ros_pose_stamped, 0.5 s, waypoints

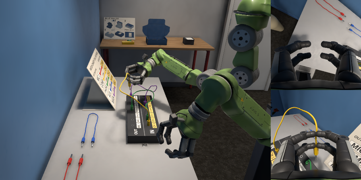R 565 -347 234, 73 62 -29, 68 -70 24, 0, tips 18 -6 131, 18 7 131, -18 8 130, -18 -8 130. L 459 166 210, 49 -5 -87, 34 -91 25, 23, tips 18 20 130, 18 -20 130, -18 -20 131, -18 20 131. Base. Camera 605 718 678, -7 -90 -43, -100 6 3
right_pose: {position: {x: 0.5651, y: -0.3467, z: 0.2340}, orientation: {x: -0.714, y: -0.368, z: -0.581, w: 0.132}}
right_gripper: {position: 0.0000}
right_thumb: {thumb_x: 0.0183, thumb_y: -0.0062, thumb_z: 0.1309}
right_index: {index_x: 0.0184, index_y: 0.0070, index_z: 0.1312}
right_middle: {middle_x: -0.0184, middle_y: 0.0078, middle_z: 0.1304}
right_ring: {ring_x: -0.0184, ring_y: -0.0084, ring_z: 0.1304}
left_pose: {position: {x: 0.4590, y: 0.1660, z: 0.2102}, orientation: {x: 0.946, y: 0.202, z: 0.242, w: 0.079}}
left_gripper: {position: 0.0235}
left_thumb: {thumb_x: 0.0182, thumb_y: 0.0197, thumb_z: 0.1305}
left_index: {index_x: 0.0184, index_y: -0.0198, index_z: 0.1303}
left_middle: {middle_x: -0.0184, middle_y: -0.0202, middle_z: 0.1307}
left_ring: {ring_x: -0.0184, ring_y: 0.0203, ring_z: 0.1307}
base: {forward: 0.0000, left: 0.0000, turn_left: 0.000}

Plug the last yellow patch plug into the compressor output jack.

right_pose: {position: {x: 0.5566, y: -0.3974, z: 0.1640}, orientation: {x: -0.718, y: -0.254, z: -0.608, w: 0.223}}
right_gripper: {position: 0.0005}
right_thumb: {thumb_x: 0.0184, thumb_y: 0.0039, thumb_z: 0.1237}
right_index: {index_x: 0.0184, index_y: -0.0099, index_z: 0.1195}
right_middle: {middle_x: -0.0184, middle_y: -0.0065, middle_z: 0.1210}
right_ring: {ring_x: -0.0184, ring_y: 0.0060, ring_z: 0.1211}
left_pose: {position: {x: 0.4593, y: 0.1662, z: 0.2100}, orientation: {x: 0.946, y: 0.202, z: 0.242, w: 0.079}}
left_thumb: {thumb_x: 0.0182, thumb_y: 0.0206, thumb_z: 0.1305}
left_index: {index_x: 0.0184, index_y: -0.0211, index_z: 0.1303}
left_middle: {middle_x: -0.0184, middle_y: -0.0204, middle_z: 0.1307}
left_ring: {ring_x: -0.0184, ring_y: 0.0207, ring_z: 0.1306}
base: {forward: 0.0001, left: 0.0003, turn_left: 0.000}
